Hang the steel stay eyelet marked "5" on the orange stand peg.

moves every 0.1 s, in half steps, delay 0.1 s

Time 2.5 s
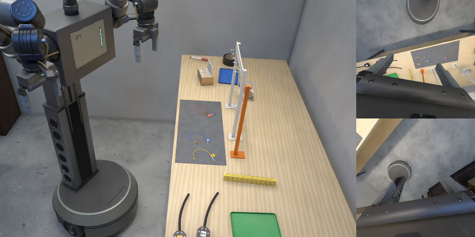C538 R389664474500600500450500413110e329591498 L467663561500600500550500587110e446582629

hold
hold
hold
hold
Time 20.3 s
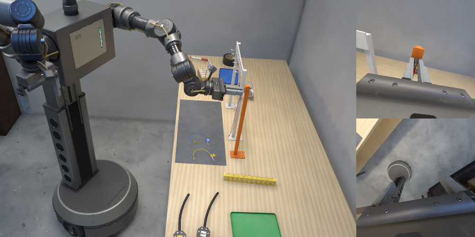C538 R389664474500600500450500414110e329591498 L569698552599511498498500400011e487657605

hold
hold
hold
hold
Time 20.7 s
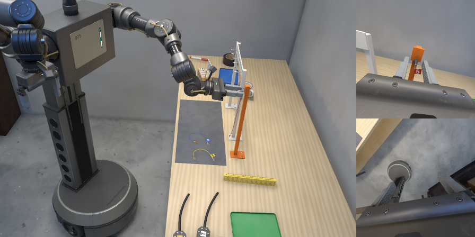C538 R389664474500600500450500414110e329591498 L569698552599511498498500400034e487657605

L496500501
L485498502
L466496504
L443494504e502496500
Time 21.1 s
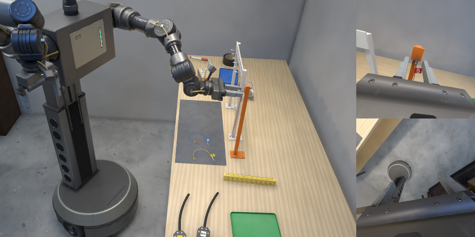C538 R389664474500600500450500414110e329591498 L566698552599511498498500400034e487657605

L428494501e488494489
L426494498500500500500e455468458
L434492500e423440436
L441490506e417438436
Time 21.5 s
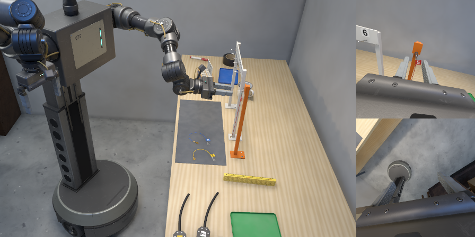C538 R389664474500600500450500414110e329591498 L554698552599511497497500400034e480651599

L448490510e432454452
L457492508e449470467
L476496506e471484483
Le486496490
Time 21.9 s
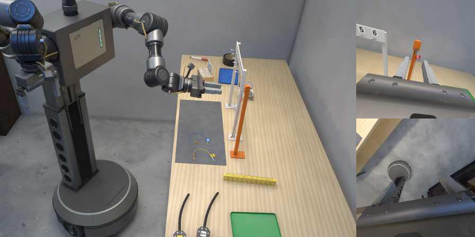C538 R388664474500600500450500414110e329592498 L544696553599510498498500400034e470644593

hold
hold
hold
hold
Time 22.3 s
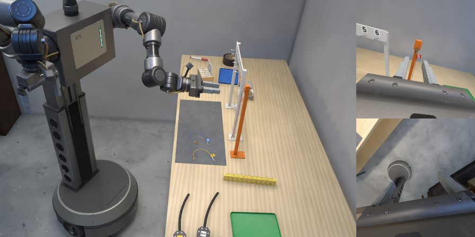C538 R389664474500600500450500414110e329592498 L544696553599511498498500400034e469644593

hold
L500500502
hold
hold
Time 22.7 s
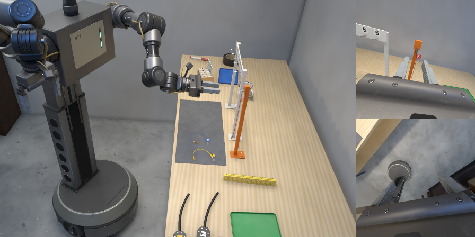C538 R389664474500600500450500414110e329592498 L544696553599511498498500400034e469643593

hold
hold
hold
hold
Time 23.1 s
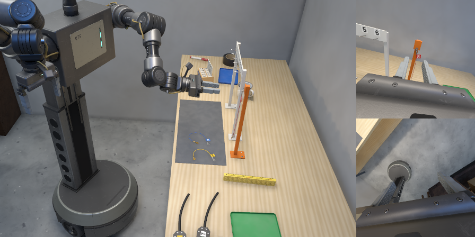C538 R389664474500600500450500414110e329592498 L544696553599511498498500400034e469643593

hold
hold
hold
hold
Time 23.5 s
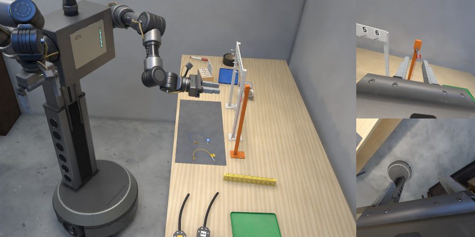C538 R389664474500600500450500414110e329592498 L544696553599511498498500400034e469643593

done
